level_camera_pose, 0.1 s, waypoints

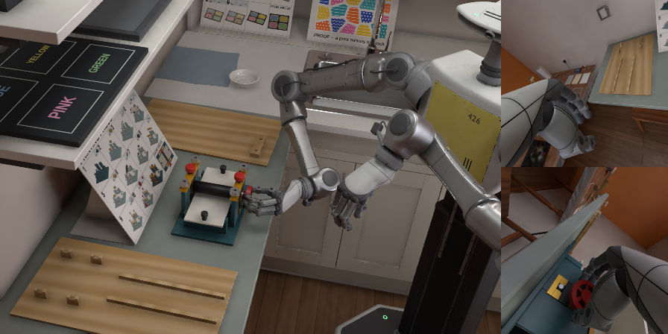R 66 1160 1397, -98 1 20, -20 1 -98, 47, tips 13 17 134, 25 78 135, 7 83 135, -11 76 131. L 275 918 1060, -1 100 1, 84 0 54, 30, tips 15 -28 134, 25 -74 135, 7 -73 135, -11 -74 131. Base. Camera 1235, 4 60 80, 100 -6 0
R516790599402501520480501402047t500500500i500500500m500500500r500500500 L569730515499600501584500554030t500500500i500500500m500500500r500500500 B500500500

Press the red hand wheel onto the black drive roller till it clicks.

R515790600402500520480501402033t505547483i498476493m500484496r500494498 L568730515500600501584500554030i499499500m500501500
